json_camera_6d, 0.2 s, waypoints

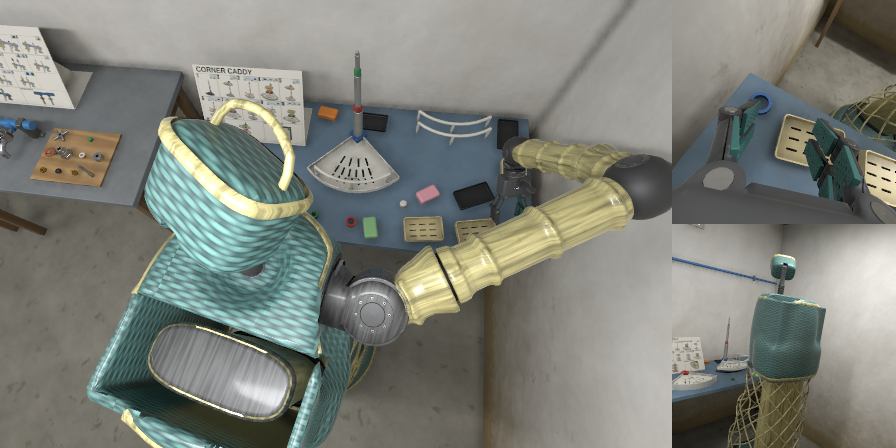R 578 -27 1227, 10 85 51, -99 11 2, 70. Base. Camera 1297, -6 -35 -94
{"arm": {"position": [0.578, -0.027, 1.227], "rotation": [0.035, 0.514, -0.857, -0.994, 0.106, 0.023], "gripper": 0.070}, "base": [0.000, 0.000, 0.000]}

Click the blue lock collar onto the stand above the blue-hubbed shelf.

{"arm": {"position": [0.620, -0.009, 1.236], "rotation": [-0.064, 0.448, -0.892, -0.998, -0.008, 0.068], "gripper": 0.070}, "base": [0.000, 0.000, 0.000]}
